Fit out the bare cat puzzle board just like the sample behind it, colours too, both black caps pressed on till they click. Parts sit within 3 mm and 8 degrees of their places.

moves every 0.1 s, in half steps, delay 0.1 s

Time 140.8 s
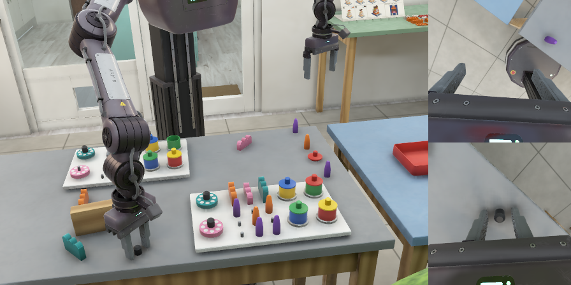C528 R451670438500600500437500422038e430560498 L587631607500600500417500444110e595521669

hold
hold
hold
hold
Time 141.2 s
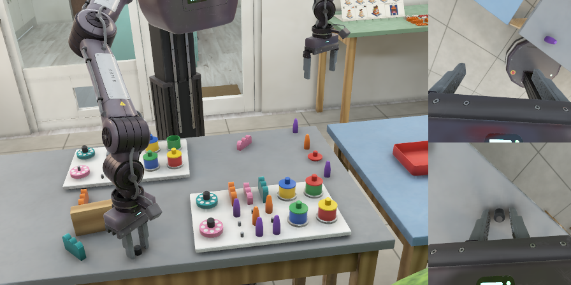C528 R451670438500600500437500422024e430560498 L587631607500600500417500444110e595521669

hold
hold
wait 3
R498496503
R497496505
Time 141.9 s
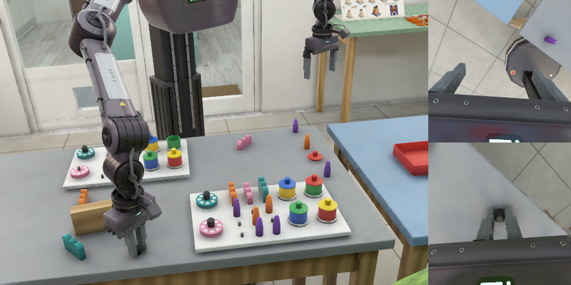C528 R451670438500600500437500422017e430560498 L587631607500600500417500444110e595521669

hold
hold
hold
R501474503
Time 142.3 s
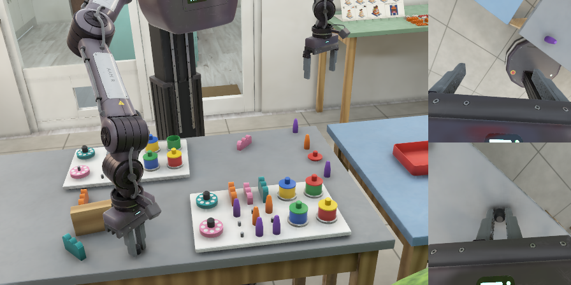C528 R450670439500600500437500422017e429560498 L587631607500600500417500444110e595521669

R499444506
R487420518
R475414534
R463428555
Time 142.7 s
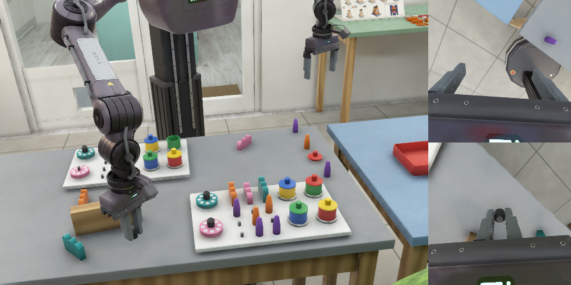C528 R449657441500600499437499422017e420553498 L587631607500600500417500444110e595521669

R451450573
R444474585
R441492591
R441500591
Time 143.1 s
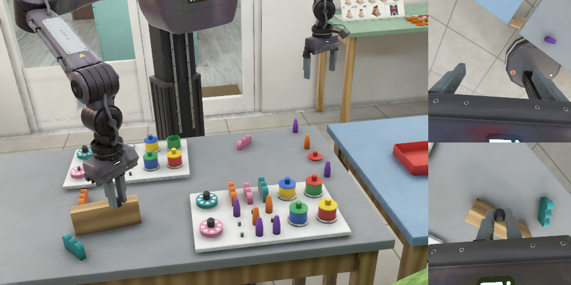C528 R438648457500600499437499422017e398545507 L587631607500600500417500444110e595521669

R439500590
R439500590
R441498591
R441498591
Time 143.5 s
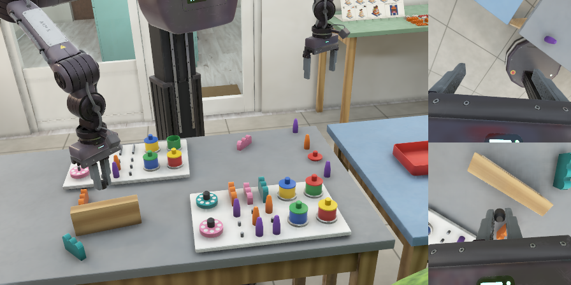C528 R425648476500600499437500422017e382541520 L587631607500600500417500444110e595521669

R441500591e450478575
R439500590e455478578
R439500590e461478581
R442502589
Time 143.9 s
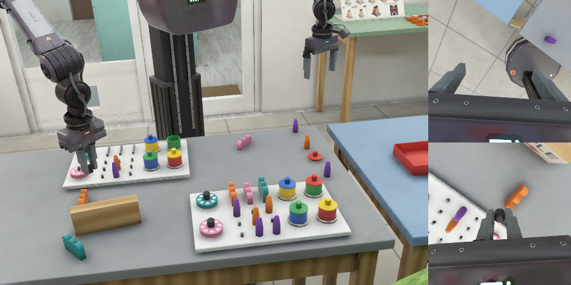C528 R412648496500600500437500422017e370536537 L587631607500600500417500444110e595521669

R442506589
R442514589
R447522580
R465534551e496494526
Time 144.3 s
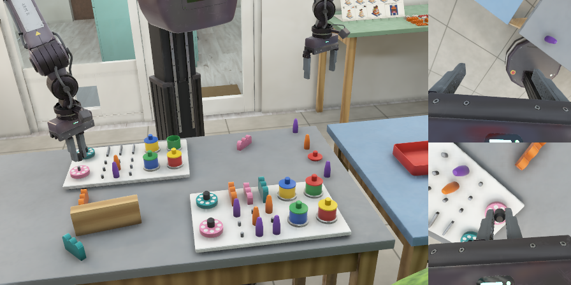C528 R399650515500600500437500422017e365529554 L587631607500600500417500444110e595522669

R484540523
R494526506
hold
hold
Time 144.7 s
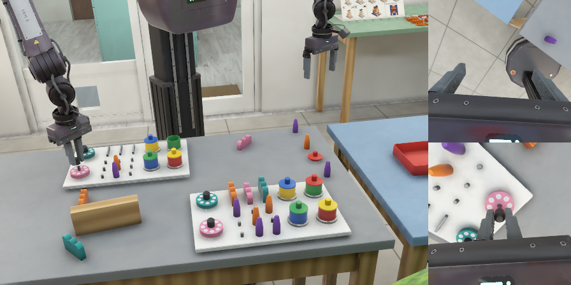C528 R396657520500600500437500422017e365529556 L587631607500600500417500444110e595522669

hold
R501500503
R502502501
R503506499
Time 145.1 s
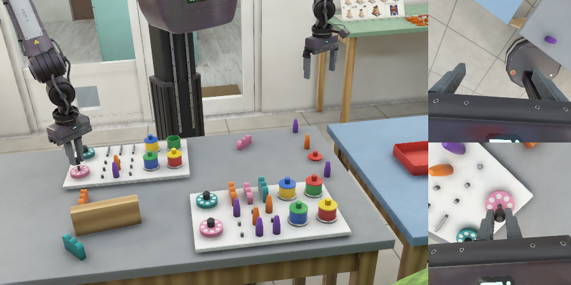C528 R396657520500600500437500422017e365529556 L587631607500600500417500444110e595522669

R503508499
R500510500
R499510502
R499508502
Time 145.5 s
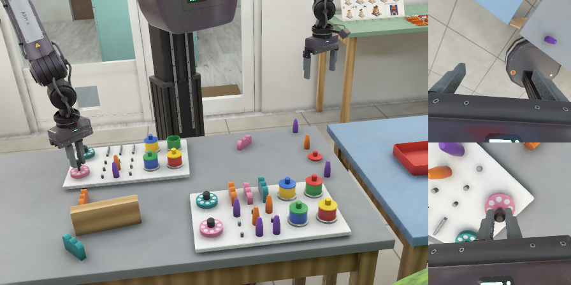C528 R396659520500600500437500422017e365530554 L587631607500600500417500444110e595522669

R499510502
R499510502
R499510502
R499510502
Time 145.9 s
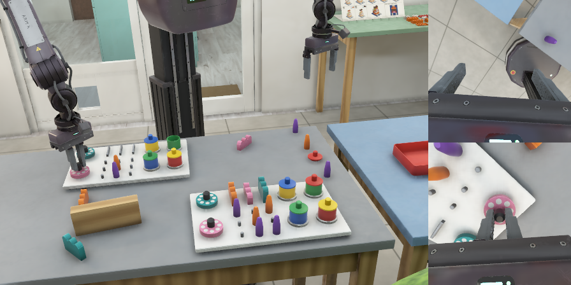C528 R396661520500600500437500422017e365531552 L587631607500600500417500444110e595522669

R499510502
R498512503
hold
R497500501
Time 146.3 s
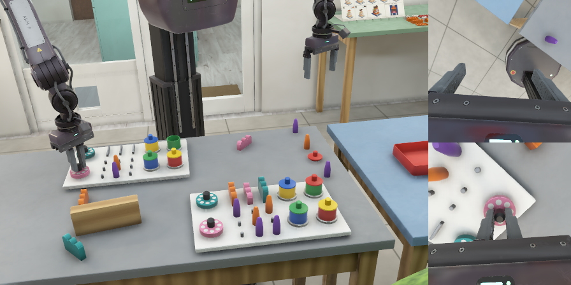C528 R396662519500600499437499422017e366531551 L587631607500600500417500444110e595522669

R499500502
hold
hold
hold
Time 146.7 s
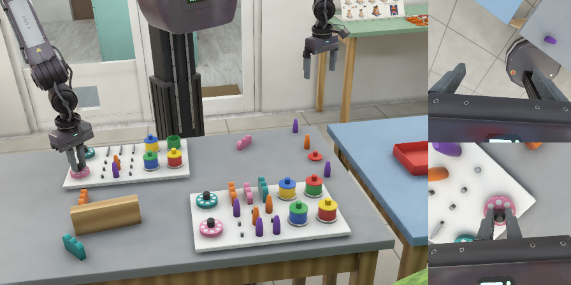C528 R396662519500600500437500422017e366531551 L587631607500600500417500444110e595522669

hold
R498500503500500500515
hold
hold
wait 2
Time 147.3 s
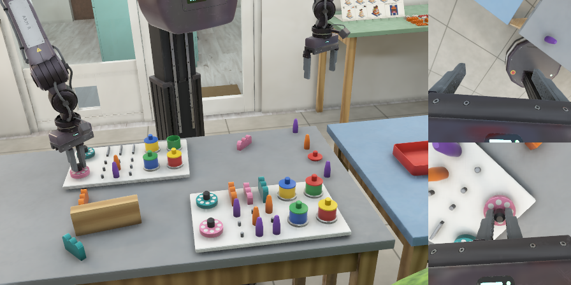C528 R396662520500600500437500422024e366531551 L587631607500600500417500444110e595522669

hold
R502494501
R502472501
R502450492
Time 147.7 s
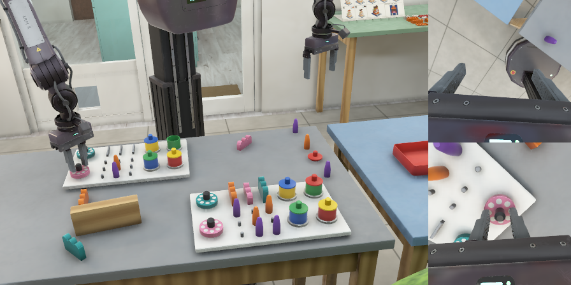C528 R396661520500600500437500422032e366531551 L587631607500600500417500444110e595522669

R508448460
R517458424500502500500
R524474402
R523488395500502500503
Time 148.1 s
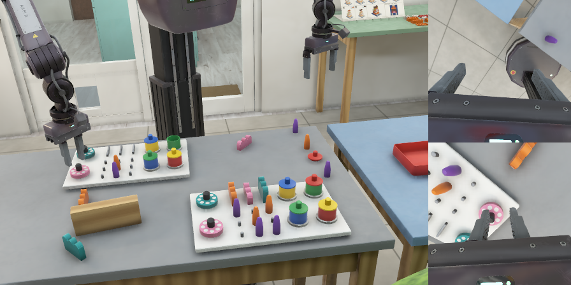C528 R399650508500600499436500423032e365529553 L587631607500600500417500444110e595522669

R523496395
R524496398
R523496399
R523498399500502500500
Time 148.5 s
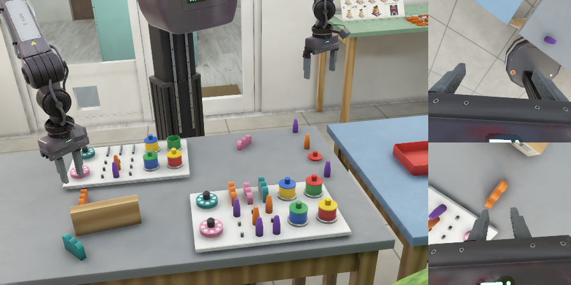C528 R404650485500600500436500423035e370535537 L587631607500600500417500444110e595522669

R523498399
R524498398
R524500398
R523500399e573520429
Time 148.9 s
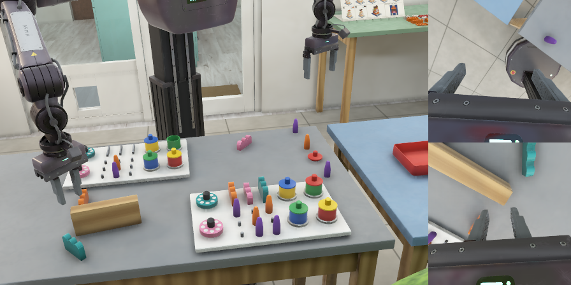C528 R409650462500600500435501424035e381541521 L587631607500600500417500444110e595521669

R523500399499502502500e587518429
R520506409
R509528450
R502538485
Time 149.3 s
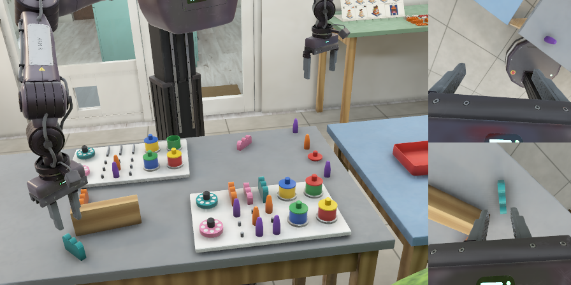C528 R414651441500600501435501424035e399546506 L587631606500600500417500444110e595521669

R496526502
hold
hold
hold
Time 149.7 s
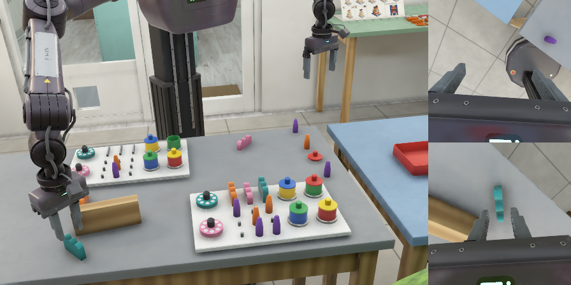C528 R414656440500600500435500424035e403549504 L587631607500600500417500444110e595521669

hold
R501504503
R501526503
R501548503
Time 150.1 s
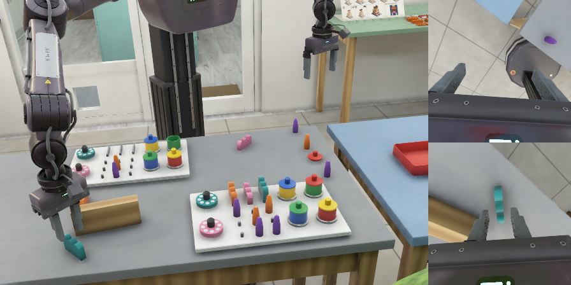C528 R414657440500600500434500424035e403550504 L587631607500600500417500444110e595521669

R499556502
R499548502
R501526503
R501506503498500499500
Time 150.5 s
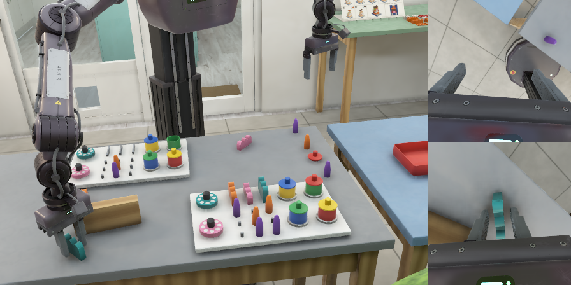C528 R414669440500600500435500424035e410557503 L587631606500600500417500444110e595521669

hold
R498498503500500500465
hold
R501498503
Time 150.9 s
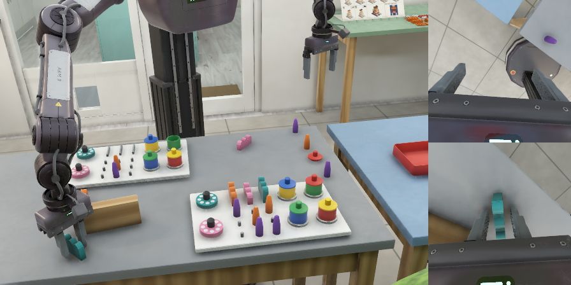C528 R414669440500600500435500424035e410557503 L587631607500600500417500444110e595521669

hold
hold
hold
hold
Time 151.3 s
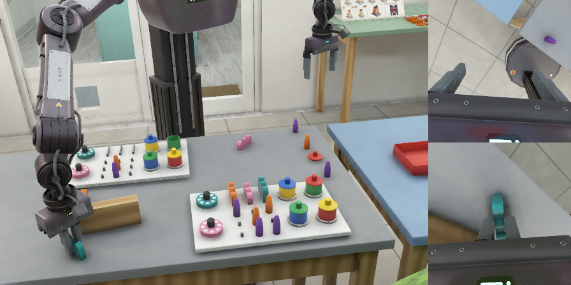C528 R414669440500600500435500424014e410557503 L587631607500600500417500444110e595521669

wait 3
R501472503
R501442503
R498416503
R498406503
